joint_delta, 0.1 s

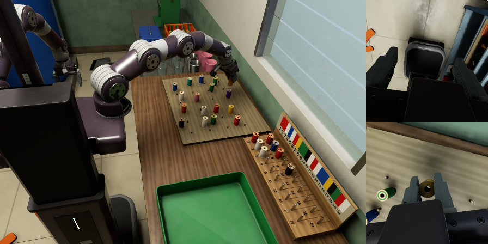R joints 64 68 9 42 0 31 0, 356 -796 114, 22 -45 -87, -90 -44 0, 25. L joints -17 55 9 81 0 36 17, 515 51 55, 0 0 -100, 0 -100 0, 94. Torso joints 773. Base. Camera -704 -254 862, 70 -19 -68, -22 -97 5

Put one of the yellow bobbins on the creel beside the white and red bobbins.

R529415539576504471493496 L500499500501500499500500 B500500500
